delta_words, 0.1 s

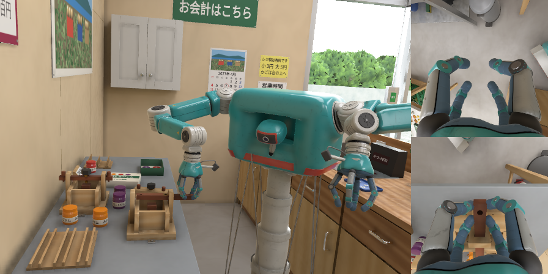R -33 434 1165, -3 100 -1, -57 -2 -82, 25, tips 0 -18 123, 20 0 122, 0 20 123, -18 0 122. L 385 303 815, -15 91 -39, -83 9 54, 44, tips 0 29 123, 29 0 123, 0 -29 123, -29 0 123. Base. Camera 1332, 1 19 98, 100 -6 0

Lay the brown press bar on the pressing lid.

R left 5 near 1 tipaway 0 close 15t501522487i467501478m504466475r528501482 L open 1i500500500m500500500r500500500 B500500500
